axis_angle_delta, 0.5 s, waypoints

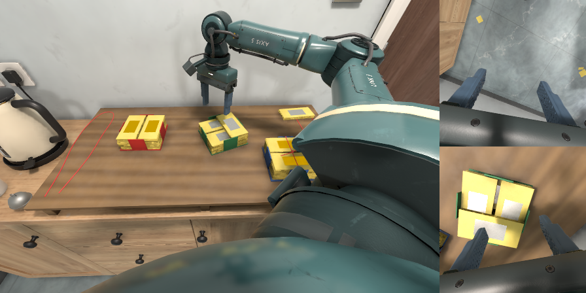R 448 -402 966, 0 4 -100, 100 10 1, 76. L 247 398 1042, -1 0 -100, -87 50 0, 76. Base. Head -45 45. Camera 87 -58 1282, 50 -50 -71, -71 -71 0

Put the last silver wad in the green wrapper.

right position: -8.3 -17.6 -1.3; rotation: -0.03 0.01 -1.00 35.3
left position: 0.0 0.0 0.0
base: 0.0 0.0 0.0
head: 0.1 0.0
